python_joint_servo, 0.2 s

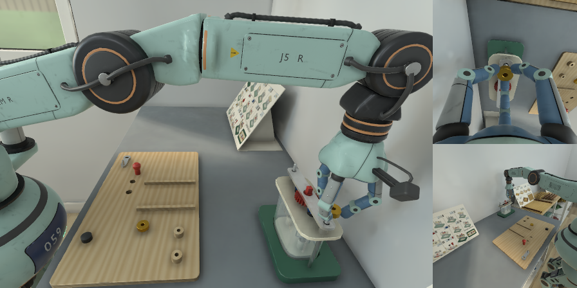R joints 11 62 25 1 88 -166, 686 -129 196, 1 -1 -100, -91 41 -1, 23, tips 0 -19 146, 17 10 145, -18 10 146. Torso joints 313. Base. Camera 439 -411 492, 9 86 -49, 100 -8 4
arm.servo_j([0.185, 1.078, 0.428, 0.012, 1.539, -2.903])
arm.gripper.move(0.023)
arm.move_thumb(0.000, -0.019, 0.146)
arm.move_index(0.017, 0.010, 0.145)
arm.move_middle(-0.018, 0.010, 0.146)
torso.move(0.313)
base.move(0.000, 0.000, 0.000)

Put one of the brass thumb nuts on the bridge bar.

arm.servo_j([0.185, 1.076, 0.441, 0.012, 1.527, -2.902])
arm.gripper.move(0.009)
arm.move_thumb(0.000, -0.004, 0.139)
arm.move_index(0.000, 0.000, 0.136)
arm.move_middle(0.001, 0.000, 0.136)
